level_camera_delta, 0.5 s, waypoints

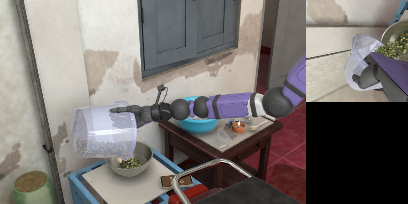R -162 592 1080, -87 -36 -32, -48 72 49, 0, tips 16 44 121, 22 60 122, 4 53 122, -12 49 118, -28 64 107. Base. Camera 900, -2 46 89, 100 4 0

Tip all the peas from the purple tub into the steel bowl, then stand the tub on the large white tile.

R516498510495499510500t497521489i499485495m500495498r500497499
